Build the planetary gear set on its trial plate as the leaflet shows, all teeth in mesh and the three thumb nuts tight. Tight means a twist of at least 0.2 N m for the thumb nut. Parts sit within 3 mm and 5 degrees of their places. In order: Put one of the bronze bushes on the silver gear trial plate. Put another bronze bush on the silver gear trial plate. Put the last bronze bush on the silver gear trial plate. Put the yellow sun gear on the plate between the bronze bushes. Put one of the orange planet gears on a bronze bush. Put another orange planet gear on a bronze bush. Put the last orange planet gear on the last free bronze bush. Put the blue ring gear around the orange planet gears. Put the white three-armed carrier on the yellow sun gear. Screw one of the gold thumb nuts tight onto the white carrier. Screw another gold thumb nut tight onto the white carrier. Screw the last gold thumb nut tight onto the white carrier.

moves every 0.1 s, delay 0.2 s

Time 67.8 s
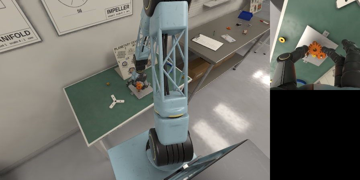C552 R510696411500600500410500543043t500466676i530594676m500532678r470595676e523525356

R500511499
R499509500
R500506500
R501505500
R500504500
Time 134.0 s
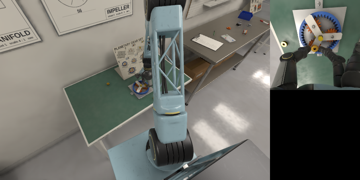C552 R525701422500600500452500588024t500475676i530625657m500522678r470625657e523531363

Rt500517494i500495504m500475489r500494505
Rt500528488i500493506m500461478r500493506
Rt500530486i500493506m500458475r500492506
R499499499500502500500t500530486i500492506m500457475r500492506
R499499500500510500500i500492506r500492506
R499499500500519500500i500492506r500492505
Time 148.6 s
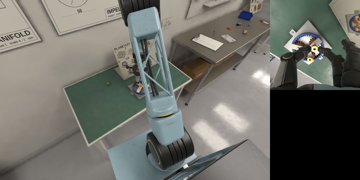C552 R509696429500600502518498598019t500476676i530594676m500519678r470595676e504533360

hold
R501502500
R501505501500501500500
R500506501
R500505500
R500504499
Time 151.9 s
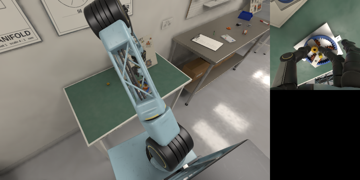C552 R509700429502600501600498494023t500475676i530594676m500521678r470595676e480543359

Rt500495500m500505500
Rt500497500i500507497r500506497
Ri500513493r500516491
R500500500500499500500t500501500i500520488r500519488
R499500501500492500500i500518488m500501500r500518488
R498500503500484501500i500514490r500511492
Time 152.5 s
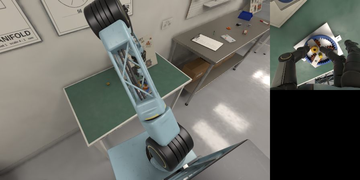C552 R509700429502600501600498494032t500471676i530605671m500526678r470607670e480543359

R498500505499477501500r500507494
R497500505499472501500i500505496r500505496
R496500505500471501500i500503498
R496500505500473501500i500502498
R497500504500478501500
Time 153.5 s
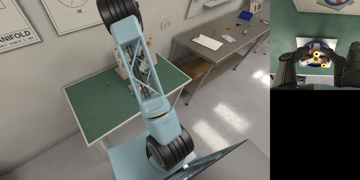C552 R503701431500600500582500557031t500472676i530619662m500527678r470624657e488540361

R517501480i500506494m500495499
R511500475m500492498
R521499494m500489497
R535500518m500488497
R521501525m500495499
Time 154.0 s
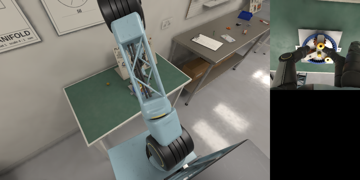C552 R507700424500600501582500558039t500472676i530618663m500534680r470624657e490536358

R493501519m500501501
R482499523m500503501
R488501528t500507499
R481501507t500508498
R468499480t500509498
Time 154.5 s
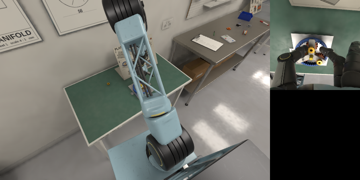C552 R512700434500600500582500558037t500465677i530619662m500525678r470624657e494540363

R479498473t500504499
R506499482t500500501
R517502480t500499501m500495499
R512500475t500498500m500491498
R520499495t500499500m500490498
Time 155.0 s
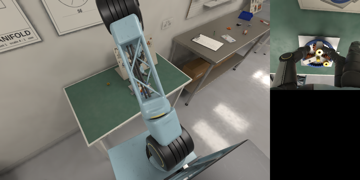C553 R506701427500600501582499558038t500473676i530619662m500533679r470624657e489539359

R535500518m500488498
R521501524m500495499
R493500518m500501500
R482499523
R488501528t500507498e487514507
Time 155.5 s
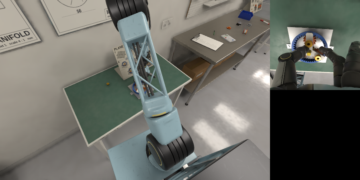C552 R514701428499600499582501558033t500467677i530619662m500523678r470624657e495538363

R480501507t500508498
R467499480t500510498
R480499473t500504499m500501500
R507499482t500501500
R517501480t500498500m500495499
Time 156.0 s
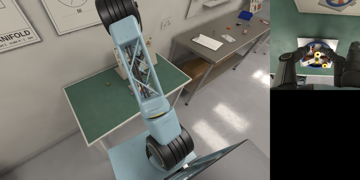C552 R503700430500600500582500558032t500473676i530619662m500528678r470624657e488540361

R512500475m500491499
R521500495m500489498
R535501518m500488497
R521501524m500495499
R492500518m500501500
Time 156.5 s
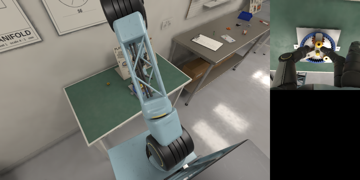C552 R513700425500600501582499557031t500471676i530619662m500526678r470624657e493536359

R482498523t500504500m500503501
R489500530
R492501513t500508499
R487499491t500509498
R487499486t500507498
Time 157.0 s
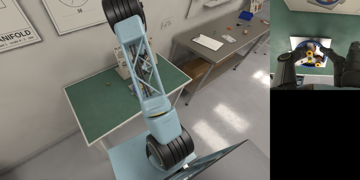C553 R511700436500600500582500557035t500467677i530619662m500526678r470624657e492541364

Rt500501499
Rt500499500
Rt500497501
R499499499
hold
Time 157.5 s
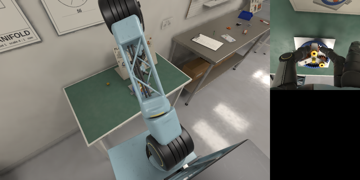C553 R507700432500600500582500557029t500473675i530619662m500526678r470624657e490540362

hold
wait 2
R488500494
R480500488
R492499486
R512500486
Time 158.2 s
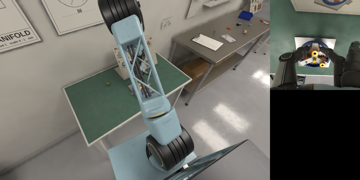C552 R505700432500600500582500557031t500471676i530619662m500526678r470624657e489540361

R517501480
R512500475m500491498
R521499494m500488497
R534501517m500487497e515507516
R521501524m500494499
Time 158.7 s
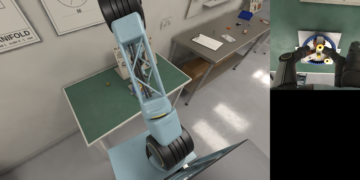C552 R507700424500600501582500557040t500471676i530619662m500535680r470624657e491536358

R492500519m500501501
R483498523t500504499m500503501
R489500527t500507498
R481501505t500508498
R467499480t500508498
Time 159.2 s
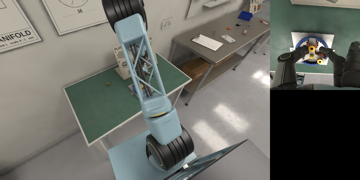C552 R512700433500600500582500558036t500466677i530619662m500525678r470624657e493540364

R479499473t500503499i500503497
R506500482t500499500
R518502480i500503497
R514500474i500503497m500492498
R521499493m500489498
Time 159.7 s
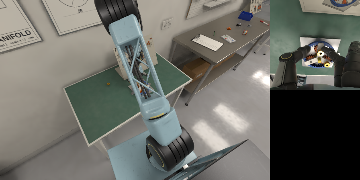C553 R504700429500600501582499558037t500473675i530617663m500533679r470624657e489538359

R534500518i500505496m500488497
R521501525i500506495m500495499
R493500518m500501500
R482499523t500504500i500505496
R489501529t500507499i500505496
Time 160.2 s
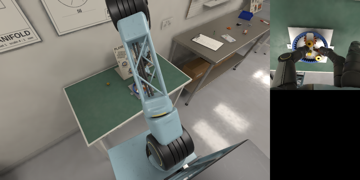C553 R516700427500600500582500557032t500469676i530617664m500524677r470624657e495538362

R492501512t500508499i500505496
R487499490500499500500t500509499i500503497
R489499482500490500500t500506499
R499500488501481500500t500501500e507492495
R506501493500479500500t500498500
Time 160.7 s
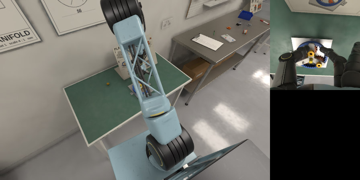C552 R508700434500600499582500558031t500472676i530623658m500526678r470624657e491541363

R506500493500482500500
R502499496500489500500
hold
hold
hold
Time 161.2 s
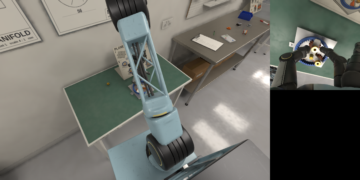C552 R509700429500600500560500580030t500472676i530624657m500526678r470624657e495538362

R501500500
hold
R501501500
R502501500
hold
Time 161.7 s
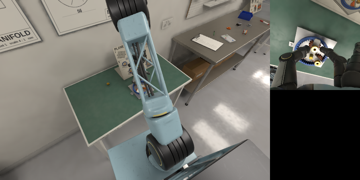C552 R509700429500600500560500580031t500472676i530624657m500526678r470624657e495538362

hold
hold
R497499503500510500500
R495499507500520500500
R493500508500522500500
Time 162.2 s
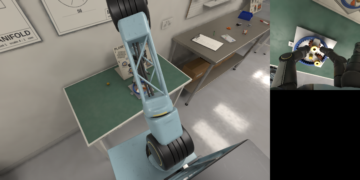C552 R509701429500600500561500579031t500472676i530624657m500526678r470624657e496538362

R492500506500518500500
R486500497500510500500
R481500489
R494499487
R512500487500500500500
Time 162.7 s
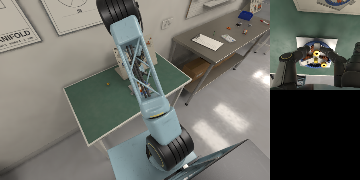C552 R504701431500600500582500557031t500472676i530625657m500526678r470624657e489540361

R516501480m500494499
R512500475m500491499
R521499494m500489498
R535500518m500488497
R521501525m500496499
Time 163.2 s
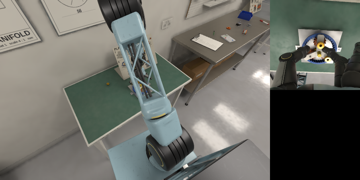C552 R508700423500600501582500557036t500472676i530625657m500531679r470624657e491536359

R493501519m500501500
R482499523m500503501
R487500528t500507499
R481500507t500509498
R468499480t500509498
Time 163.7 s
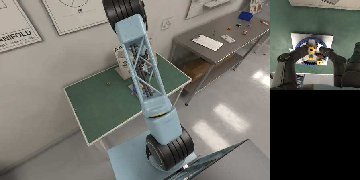C552 R512700434500600500582500558037t500465677i530625657m500525678r470624657e494540364

R480499473t500504499e488491484
R506500482t500499500
R516501480
R512500475m500491498
R521499494m500490497
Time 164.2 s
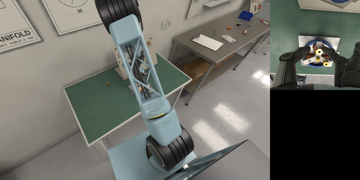C553 R506701427500600501582499558037t500473676i530625657m500533680r470624657e488539359

R535501518m500488497
R521501525m500495499
R493500518m500501501
R482498523m500503501
R488500528t500507499
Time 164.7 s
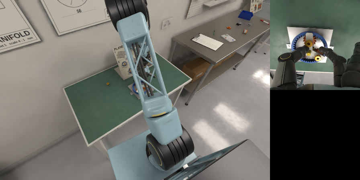C553 R514701428500600499582501558033t500467677i530625657m500523677r470624657e494538363

R481501507t500509498
R468499480t500510498
R479499473t500505499
R506499482t500500501
R516502480t500498501
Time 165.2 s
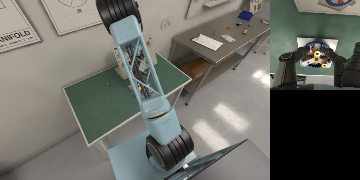C552 R503700430500600500582500558032t500473675i530625657m500529678r470624657e489540362

R512500475m500491498
R520499495t500499500m500490498
R535500518m500489498
R521501524m500495499
R492500518m500501500
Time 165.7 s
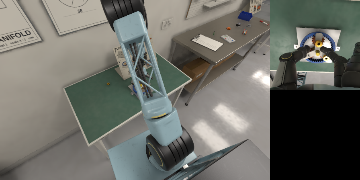C552 R513700425500600501582499557031t500472676i530625657m500526678r470624657e493536359

R482499523e486512505
R490501530t500506499
R492501513t500508498
R487499491501499500500t500509498
R490499482501490500500t500507498
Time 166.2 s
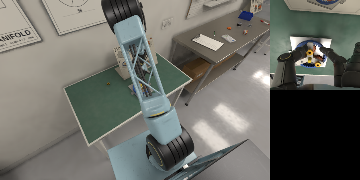C553 R511700436500600500582500558036t500466677i530625657m500526678r470624657e492542364

R499500488500481500500t500502499
R506501493500479500500t500499500
R505500494500482500500
R502499495500489500500t500498501
hold
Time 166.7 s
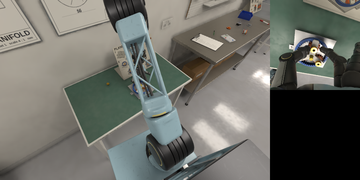C553 R509701430500600500565500576030t500473675i530625657m500526678r470624657e494538362

hold
R500500500
Rt500502500m500499501
Rt500506500m500496501
hold
Rt500505500m500494500
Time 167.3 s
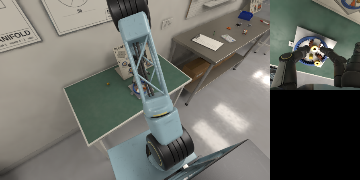C552 R509700429500600500560500580031t500471676i530625657m500526678r470624657e496537362

Rt500501500m500494500
Rm500494500
Rt500507497i500499501m500490496r500499501
Rt500520492i500494505m500474487r500494505
Rt500530486i500493506m500460476r500493506
Rt500532485i500492506m500457474r500492506
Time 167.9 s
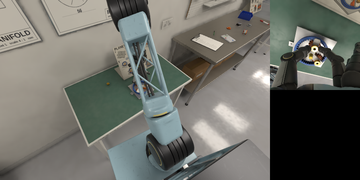C552 R509700429500600500560500580022t500475676i530625657m500520679r470624657e496537362

R500499500500502500500i500492506r500492506
R500499500500510500500i500492506r500492506
R500499500500519500500i500492505r500492505
R500499500500529500500i500492505r500492505
R500499500500537500500i500492505r500492505
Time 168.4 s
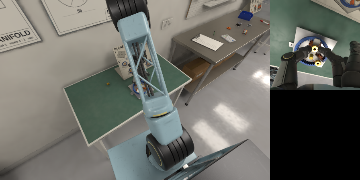C552 R509701429500600500565500576018t500478675i530613666m500518678r470613666e495538362

R500499500500541500500i500492505r500492505
R500500500500542500500i500492505r500492505
R500499500500540500500i500493503r500494503
R500499500500536500500e479509496
R500500500500528500500
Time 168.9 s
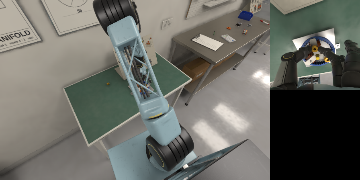C552 R509701429500600500598500520017t500478675i530601674m500519678r470601674e486541360

R500499500500520500500i500498501r500498500
R500499500500510500500
hold
hold
R500499500500505500500
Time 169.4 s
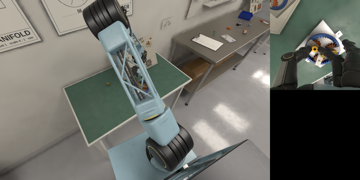C552 R509701429500600500597500476018t500478675i530596676m500519678r470596676e478544359

R500499500500510500500
R500499500500511500500
R500499501500509500500
R500499501500506501500
hold
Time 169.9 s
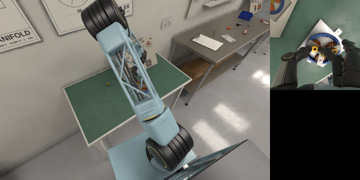C552 R509701429500600500594500466018t500478675i530595676m500519678r470595676e477545358

hold
R500499500
Rt500523490m500466483r500499501
Rt500508497m500487495r500499500
Rt500499500m500499500r500500499
Rm500499500r500501500
Rt500499500m500500499r500501500
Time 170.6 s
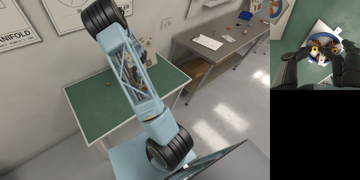C552 R509701429500600500592500461019t500477675i530595676m500520678r470594676e477545359

hold
Rt500497500m500502500
Rt500495500i500510495m500505500r500509495
Rt500494500i500517491m500506500r500517491
Rt500497500i500517490m500504500r500517490
R501500500500498500500i500516489m500501500r500515490
R501500500500489500500t500501500i500514489r500513490
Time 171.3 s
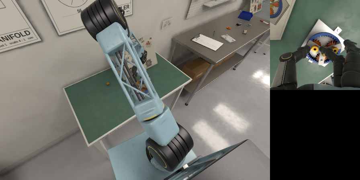C552 R509700429500600500592500461030t500472676i530603672m500526678r470604672e477545359

R500500500500478500500i500511492
R499500500500467500500r500507495
R500500500500459500500i500503498
R500500500500455500500
R500499500500455500500
